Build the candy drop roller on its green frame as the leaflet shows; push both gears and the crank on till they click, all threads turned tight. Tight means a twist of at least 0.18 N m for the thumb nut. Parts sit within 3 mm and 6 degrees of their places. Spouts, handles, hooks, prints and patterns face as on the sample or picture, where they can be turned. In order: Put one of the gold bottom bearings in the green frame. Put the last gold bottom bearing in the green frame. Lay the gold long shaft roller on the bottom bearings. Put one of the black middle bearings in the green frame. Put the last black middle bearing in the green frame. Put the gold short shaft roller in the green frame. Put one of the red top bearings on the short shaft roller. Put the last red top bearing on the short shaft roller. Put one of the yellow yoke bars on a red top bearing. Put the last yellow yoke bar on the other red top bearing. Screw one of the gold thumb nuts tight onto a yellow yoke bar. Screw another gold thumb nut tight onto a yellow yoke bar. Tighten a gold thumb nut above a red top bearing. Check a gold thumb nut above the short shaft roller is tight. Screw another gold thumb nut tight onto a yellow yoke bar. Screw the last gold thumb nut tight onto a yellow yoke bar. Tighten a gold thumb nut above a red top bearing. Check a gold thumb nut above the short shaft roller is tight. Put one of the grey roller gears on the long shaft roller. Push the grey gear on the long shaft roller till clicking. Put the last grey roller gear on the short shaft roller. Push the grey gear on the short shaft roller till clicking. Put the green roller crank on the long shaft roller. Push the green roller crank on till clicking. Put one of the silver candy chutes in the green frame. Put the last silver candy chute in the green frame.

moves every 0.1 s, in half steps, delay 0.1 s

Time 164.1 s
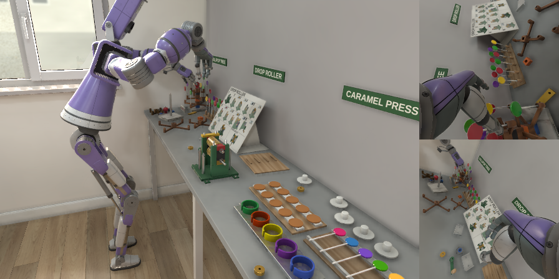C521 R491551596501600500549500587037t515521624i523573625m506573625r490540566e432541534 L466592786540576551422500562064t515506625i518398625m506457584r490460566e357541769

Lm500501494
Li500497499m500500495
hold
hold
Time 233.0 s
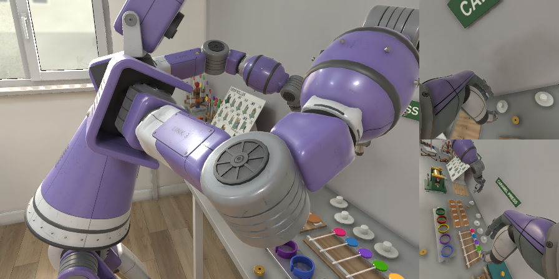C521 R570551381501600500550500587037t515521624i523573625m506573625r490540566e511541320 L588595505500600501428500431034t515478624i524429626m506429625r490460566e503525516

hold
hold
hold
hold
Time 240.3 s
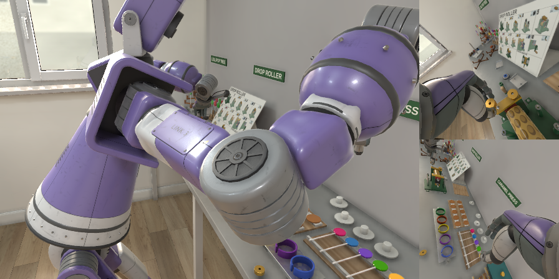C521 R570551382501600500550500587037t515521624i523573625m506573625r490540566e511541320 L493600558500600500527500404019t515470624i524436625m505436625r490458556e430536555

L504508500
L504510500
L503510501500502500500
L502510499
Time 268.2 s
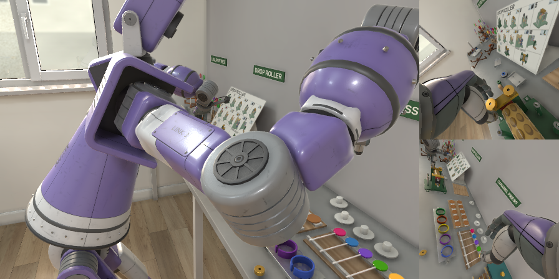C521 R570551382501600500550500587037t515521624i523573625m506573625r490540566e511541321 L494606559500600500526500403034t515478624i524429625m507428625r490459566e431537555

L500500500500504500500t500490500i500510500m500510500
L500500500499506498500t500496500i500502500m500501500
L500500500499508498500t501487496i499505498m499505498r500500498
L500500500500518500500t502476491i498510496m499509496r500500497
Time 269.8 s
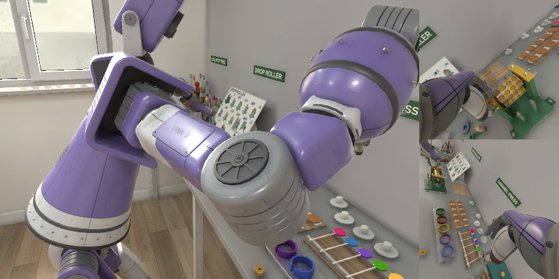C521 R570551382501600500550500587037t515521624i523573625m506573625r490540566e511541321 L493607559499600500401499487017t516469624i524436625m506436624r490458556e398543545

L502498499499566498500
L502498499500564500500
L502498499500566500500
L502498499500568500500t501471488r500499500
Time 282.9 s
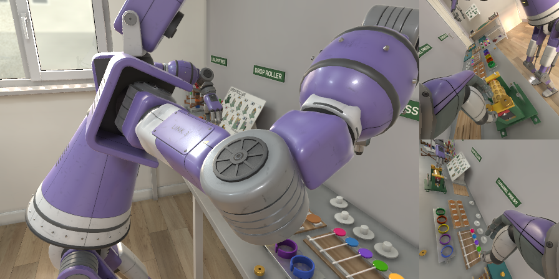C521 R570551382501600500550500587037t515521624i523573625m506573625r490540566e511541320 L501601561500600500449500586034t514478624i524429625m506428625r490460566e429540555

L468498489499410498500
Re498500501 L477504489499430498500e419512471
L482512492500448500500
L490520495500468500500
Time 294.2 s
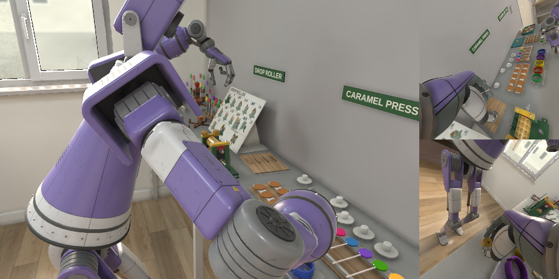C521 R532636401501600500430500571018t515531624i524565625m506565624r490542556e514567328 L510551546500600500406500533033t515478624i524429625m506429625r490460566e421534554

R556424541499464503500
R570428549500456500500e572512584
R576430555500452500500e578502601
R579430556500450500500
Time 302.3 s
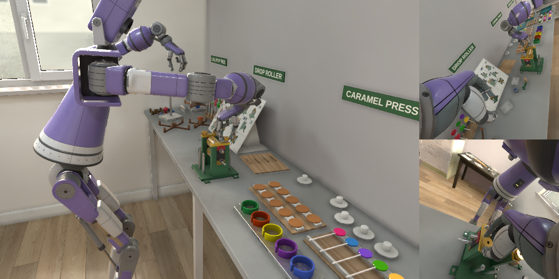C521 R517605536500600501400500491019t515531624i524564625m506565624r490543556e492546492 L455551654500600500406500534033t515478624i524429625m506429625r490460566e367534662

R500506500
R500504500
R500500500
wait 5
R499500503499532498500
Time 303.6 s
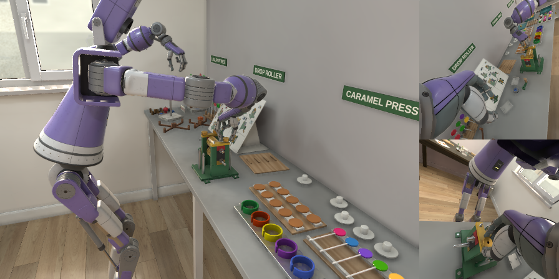C521 R517605536501600499408501540019t515530624i524564625m506564624r490543556e491548482 L455551654500600500406500534033t515478624i524429625m506429625r490460566e367534662

R499500498503618501500
R499500498503616501500
R497500499502616499500e456482405
R497502499502606499500
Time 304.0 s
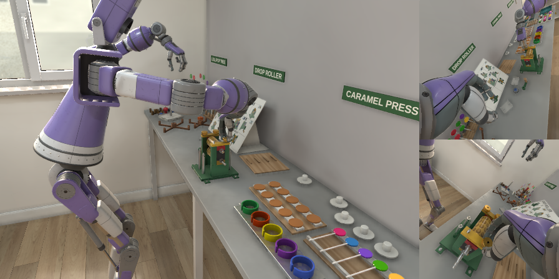C521 R517605536500600499466501594018t515530624i524564625m506564624r490543556e484547460 L455551654500600500406500534033t515478624i524429625m506429625r490460566e367534662

R497502499502596499500
R497500499500586500500i498493498
R497502499500582500500t504516495
R497502499500580500500
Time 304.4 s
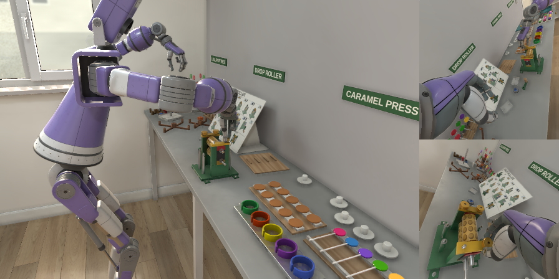C521 R516605536500600499531501595019t513531624i524564625m506565625r490543556e477543449 L455551654500600500406500534033t515478624i524429625m506429625r490460566e367534662

R497502499500580500500
R498502501500588500500e510504515
R498502501500598500500
R498502501497608499500
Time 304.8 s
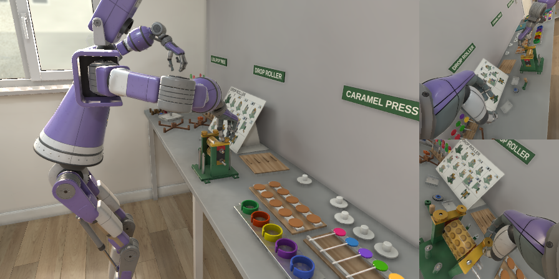C521 R516605536500600500579500562019t514532624i523565625m506566625r490543556e477543448 L455551654500600500406500534033t515478624i524429625m506429625r490460566e367534662

R499502503497614499500e547516579
R499502503497618499500
R499502503497618499500
R499502503498620501500e538516612
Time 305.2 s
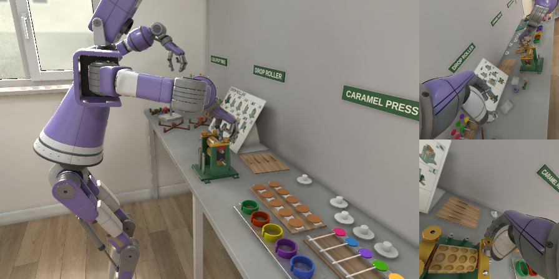C521 R516606536500600501599500488019t515532624i523566625m506566625r490543556e484546461 L455551654500600500406500534033t515478624i524429625m506429625r490460566e367534662

R497502503496620501500e532488614
R499502503496608501500e524462604
R499502503496596500500e516452588
R499500503496564500500t502513496i499489498m500490497e507464559
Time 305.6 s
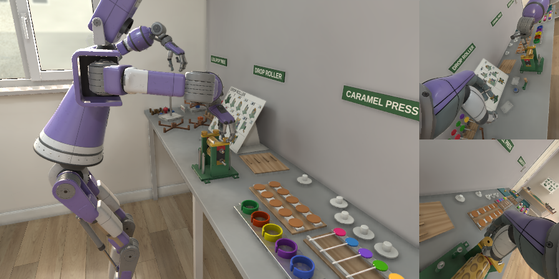C521 R516606537500600501561501421018t516532624i524566625m506566624r490543556e491544482 L455551654500600500406500534033t515478624i524429625m506429625r490460566e367534662

R499500503498532501500
hold
hold
R500500500498496501500t501513496i498491497m499492497e501492504
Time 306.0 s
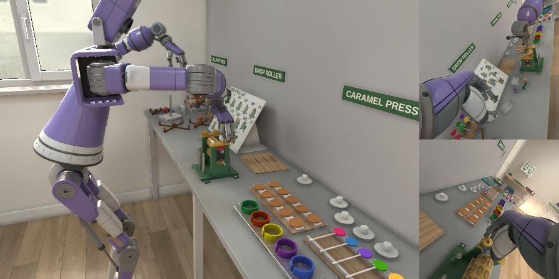C521 R516606536501600501542500409018t516532624i524565626m507565625r490543556e492540489 L455551654500600500406500534033t515478624i524429625m506429625r490460566e367534662

R500500500498494501500t500506499i499496499m500496499e501484502
R500500500498492501500t499500500i500501500m500501500e500482504
R500498500498488501500t500499500e498482501
R500494500498466501500t500499500i500502500m500502500
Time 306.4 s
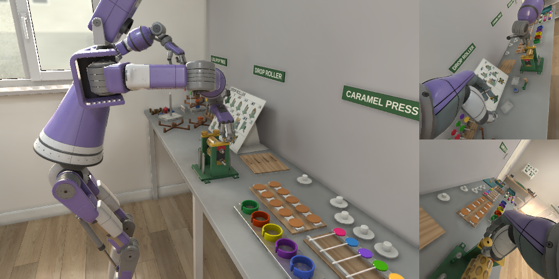C521 R516605536501600500546500411021t516530624i524566626m506566625r490543556e492537489 L455551654500600500406500534033t515478624i524429625m506429625r490460566e367534662

R502490499498438501500t500498500i500502500m500502500
R502486499500408500500t500496500i500504500m500504500e490470433
R499484498500390500500t499494500i500504500m500505500r500498504e482476411
R499488498500380500500i499503500m500503500r500499505e473488393
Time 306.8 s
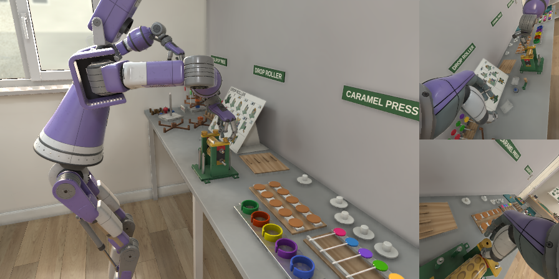C521 R516604536500600500583500444028t516527624i525570626m506570625r490543556e491533482 L455551654500600500406500534033t515478624i524429625m506429625r490460566e367534662

R499494498500378500500i499501500r500499505e463494390
R499500498500378500500r500499506
R502498499500380500500
R501500497501390502500r500499504e460496427
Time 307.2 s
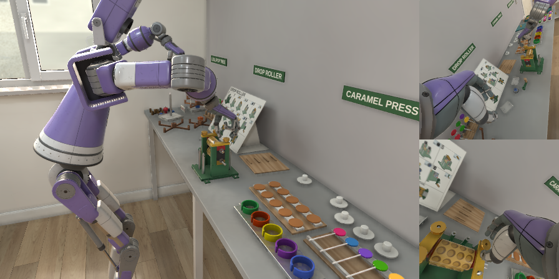C521 R516602536500600499597500524033t516523624i524572626m506572625r490541563e484531461 L455551654500600500406500534033t515478624i524429625m506429625r490460566e367534662

R503500497501404502500
R504500499501418502500
R504498500502426499500
R504500499502430499500
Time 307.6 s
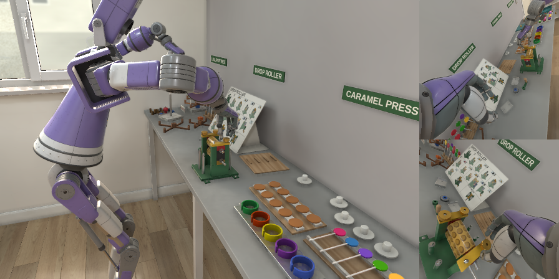C521 R516603536500600499561501579034t516523624i524572626m506572625r490540566e478530450 L455551654500600500406500534033t515478624i524429625m506429625r490460566e367535662

R504500499500432500500
R503500501500430500500
R501502502500426500500
R500500500500414500500t499499500
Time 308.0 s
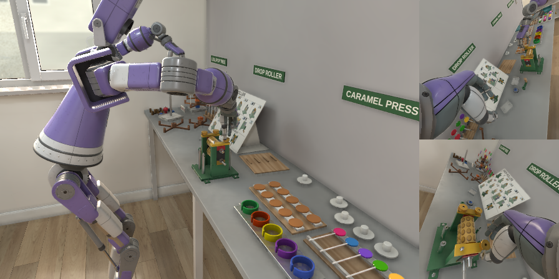C521 R516602536500600499518501598034t516523624i524572626m506572625r490540566e478532451 L455551654500600500406500534033t515478624i524429625m506429625r490460566e367535662

R500500500500400500500
R501500502501388502500
R499502503501380502500e544520599
R499502503500376500500
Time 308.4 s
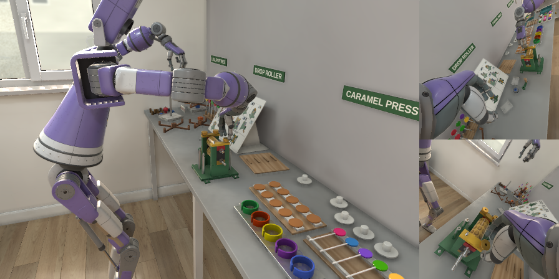C521 R516602536500600500449500586034t515522624i524572626m506572625r490540566e484539460 L455551654500600500406500534033t515478624i524429625m506429625r490460566e367535662

R501508502499376498500
R500518500497382499500e524510615
R500516500497394499500e514502601
R502512499497416499500e507498574
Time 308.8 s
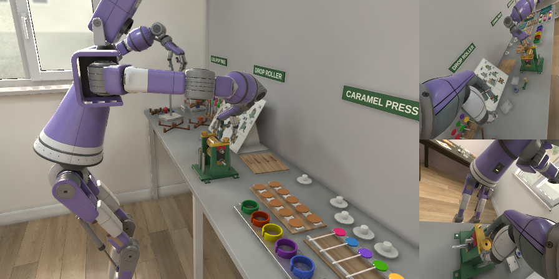C521 R516604536500600501402499520034t515522624i524572626m506572625r490540566e491542483 L455551654500600500406500534033t515478624i524429625m506429625r490460566e367534662

R500508500497454499500e502500540
hold
hold
R501500497497500499500
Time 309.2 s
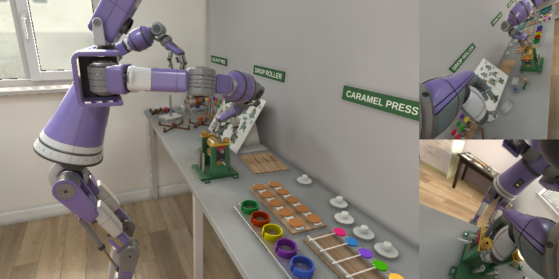C521 R516606536500600501400500491034t515522624i524572626m506572625r490540566e492542492 L455551654500600500406500534033t515478624i524429625m506429625r490460566e367534662

hold
hold
R502502499500502500500t500504500i500494499m500496500
R501502497502506499500t500505500m500490500
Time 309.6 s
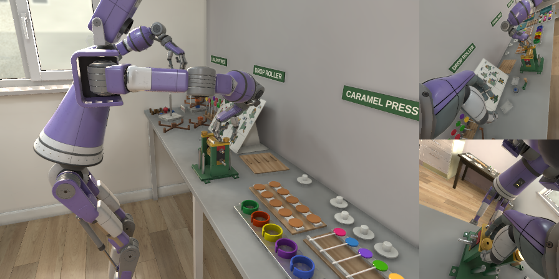C521 R516606536500600500400500491034t515522624i524572626m506572625r490540566e492542492 L455551654500600500406500534033t515478624i524429625m506429625r490460566e367534662

R501500497502508499500t500505500i500494500m500495500
R500500500500512500500t500504500i500496500m500495500
R500500500500534500500t500504500i500496500m499500500
R500500500500560500500t500502500i500499500m500498500
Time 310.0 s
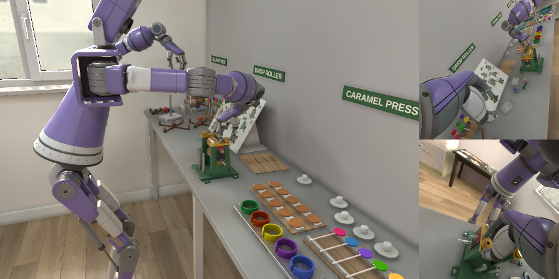C521 R516606536500600500400500498022t515527625i524565625m506565625r490540566e492542491 L455551654500600500406500534033t515478624i524429625m506429625r490460566e367534662

R501500497500590500500t501509497i499496499m500496498r500500498e489498421
R499500498500610500500t502516495i499493498m500492497r500500497
R499500498502618499500t503517494i499491497r500500497e472490386
R499500498502622499500t503517495i499490497m500491497r500500497
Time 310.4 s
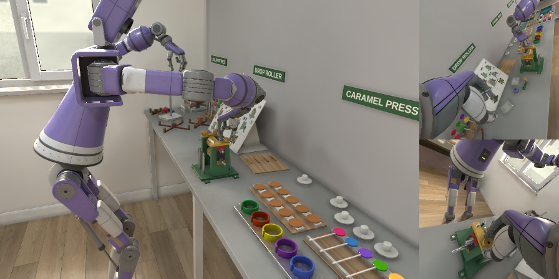C521 R517606536501600499420501560019t514529624i524564625m506564625r490540564e490542477 L455551654500600500406500534033t515478624i524429625m506429625r490460566e367534662

R499498498502620499500r500500497
R499498498502618499500r500500497e456472412
R497498499502604499500t504517495r500500497
R497500499502588499500
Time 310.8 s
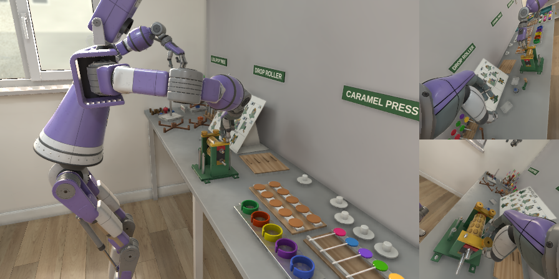C521 R517606536500600499490501600018t514530624i525563625m507564625r490540560e482539456 L455551654500600500406500534033t515478624i524429625m506429625r490460566e367534662

R498500501502578499500m499490496r500501497
R498500501502570499500
R497500499500568500500e491492488
R497500499500568500500t504517495r500501499
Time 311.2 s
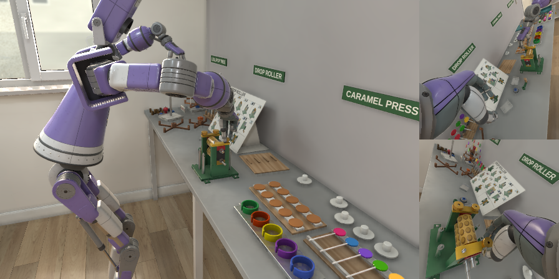C521 R516606536500600500543500590018t514530624i525563625m506564625r490541557e478533450 L455551654500600500406500534033t515478624i524429625m506429625r490460566e367534662

R498500501499578498500e503528503
R498500501499592498500
R498500501499608498500r499501499
R499500503499618498500
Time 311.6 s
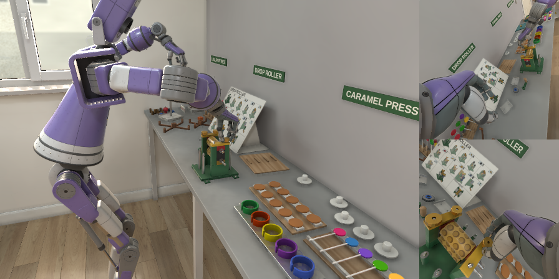C521 R516606536499600500586500551018t515530624i525564625m506564625r490542556e478537451 L455551654500600500406500534033t515478624i524429625m506429625r490460566e367534662

R499500503499622498500e548510595
R501500502499620498500e546502607
R501498502497620499500e540502611
R501498502498622501500e531508610
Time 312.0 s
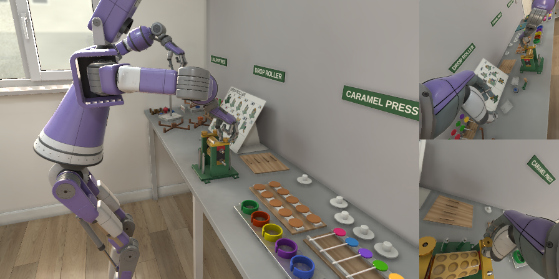C521 R516606536500600501595500469018t516530624i525563625m506563625r489543555e487539467 L455551654500600500406500534033t515478624i524429625m506429625r490460566e367534662

R501500502498612501500e520490599
R501500502498600501500e512466589
R501498502496566500500e504466563
R500498500497530499500
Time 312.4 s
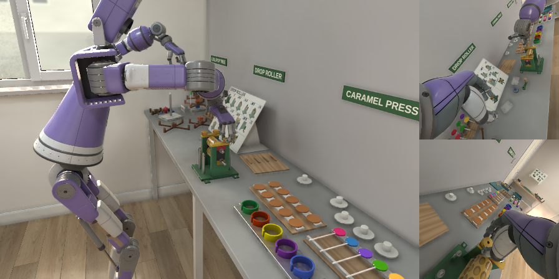C521 R516606536500600501549501413018t516530624i525563625m506563625r489543555e492537486 L455551654500600500406500534033t515478624i524429625m506429625r490460566e367534662

hold
Rt502513496i498492497m500494497
Rt502511497i498493498m500495498
hold
Rt501508498i499495499m500497499
R500500500498496501500t500502500i500499500m500499500
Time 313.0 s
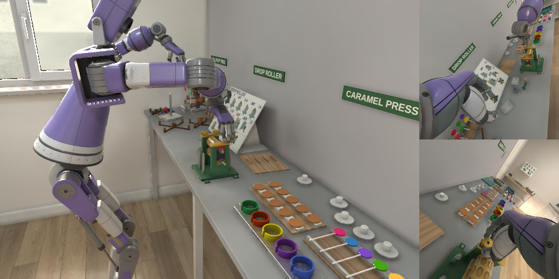C521 R516606536501600500543500410019t516529624i524564625m506563625r489543555e492535490 L455551654500600500406500534033t515478624i524429625m506429625r490460566e367534662

R500500500500494500500t500499500i500501500m500501500
R500500500500492500500t500499500m500501500
R500498500500484500500t500498500i500502500m500502500
R500494500500460500500t500498500i500502500m500503500
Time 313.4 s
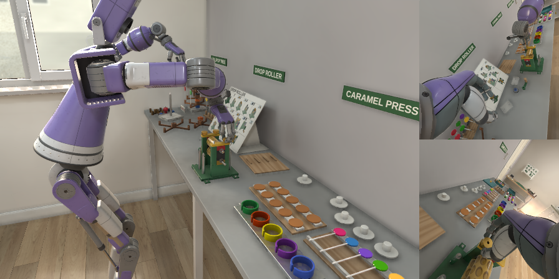C521 R516606536501600500546500411022t516527624i524565626m506565625r489543555e492535489 L455551654500600500406500534033t515478624i524429625m506429625r490460566e367534662

R500488500500432500500t500495500i500505500m500506500r500499503e494474455
R500484500500404500500r501498506e487466432
R499486498500386500500r501497507e479470410
R499490498500378500500r500499506e470478396
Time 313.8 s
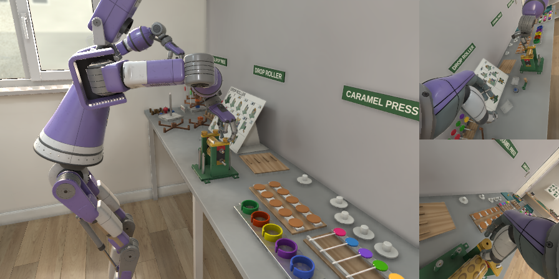C521 R516604536500600500579500439031t516523624i524570626m506570625r490542558e490531481 L455551654500600500406500534033t515478624i524429625m506429625r490460566e367534662

R499498498500378500500t499500500i500501500r500500504e462492393
R499498498500376500500r500500503
R499500498500382500500
R501498497500394500500e464492439
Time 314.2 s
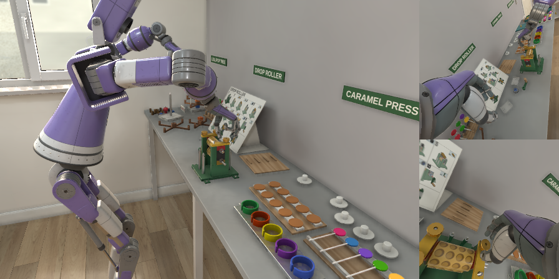C521 R516603536500600499598500520033t515522624i524571626m506571625r490540565e483528460 L455551654500600500406500534033t515478624i524429625m506429625r490460566e367534662

R502500499501410502500e478478470
R502500499501420502500
R504498500502430499500
R504498500502438499500e498506494
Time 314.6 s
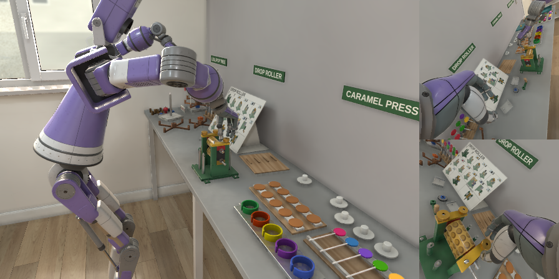C521 R516603536500600499563501578033t515522624i524571626m506571625r490540566e478525452 L455551654500600500406500534033t515478624i524429625m506429625r490460566e367534662

R504500499500438500500e501538491
R502502499500432500500e507564495
R500502500500426500500e510570503
R498502501500414500500
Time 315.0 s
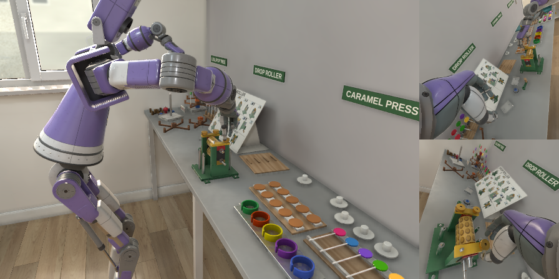C521 R517603536501600499524500597033t515522624i524571626m506571625r490540566e478531451 L455551654500600500406500534033t515478624i524429625m506429625r490460566e367534662

R500496500500396500500
R501500502500380500500
R501500502500376500500
R499504503498376501500
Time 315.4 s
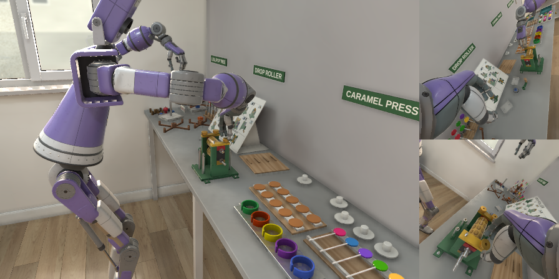C521 R517603535501600500456500590033t515522624i524571626m506571625r490540566e484541461 L455551654500600500406500534033t515478624i524429625m506429625r490460566e367534662

R499510503497374499500e536504625
R499516503497380499500e525494619
R503514501497394499500e514494599
R502510499497426499500e506498566
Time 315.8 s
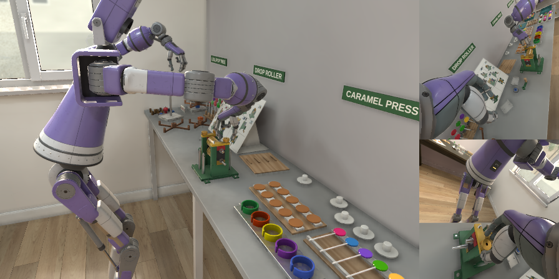C521 R516605536500600501403500525033t515522624i524571626m506571625r490540566e491543483 L455551654500600500406500534033t515478624i524429625m506429625r490460566e367534662

R502506499497460497500
R501502497497488497500
hold
hold
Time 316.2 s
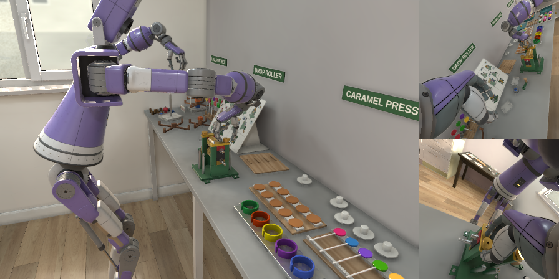C521 R516606536500600500400500491033t515522624i524571626m506571625r490540566e492543492 L455551654500600500406500534033t515478624i524429625m506429625r490460566e367534662

R502500499500502500500t500505500i500494500m500495500
R502498499500506500500
R502498499500508500500t500505500i499494500m500495500
R500500500499512498500t500504500i499495500m500495500
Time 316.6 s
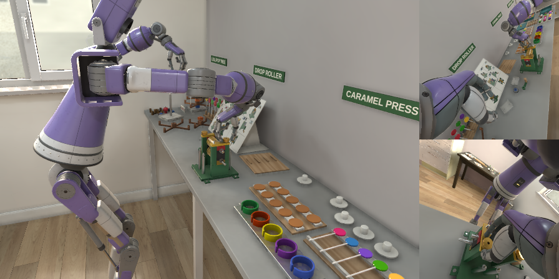C521 R517606536500600500400500492026t515526624i524567626m506567625r490540566e492543492 L455551654500600500406500534033t515478624i524429625m506429625r490460566e367534662

R500500500500534500500t500504500
R500500500500560500500t500503499i500498499m500498499
R501502497500588500500t501510497i499495498m500496498r500500498e489500421
R499502498502610499500t503517495i499491497m500493496r500500497
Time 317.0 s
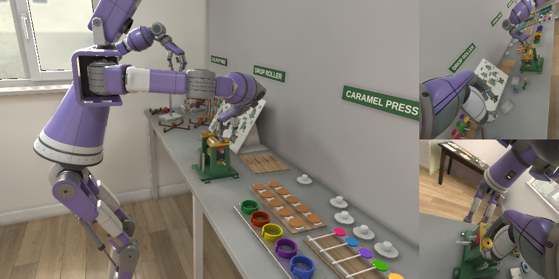C521 R517606536500600499401501515021t514528625i524564626m506565626r490540566e491544487 L455551654500600500406500534033t515478624i524429625m506429625r490460566e367534662

R499500498502620499500t503517494m500492496r500500497e472492385
R499500498502622499500t503517495i499490497m500491497r500500497
R500500500502620499500r500500497e458480398
R500500500502616499500i498490497r500500497
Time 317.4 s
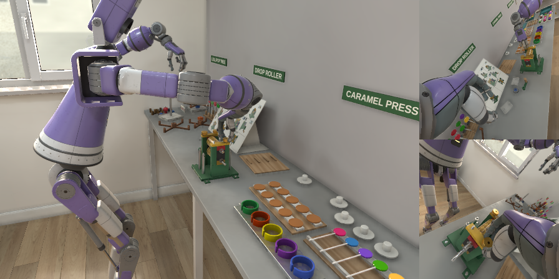C521 R517606536501600499443501582018t514530624i524563625m506564625r490540562e486542465 L455551654500600500406500534033t515478624i524429625m506429625r490460566e367534662

R499500498502606499500r500501497
R499500498502592499500e472466455
R499500498502580499500
R499500498502574499500t503517495r500501498
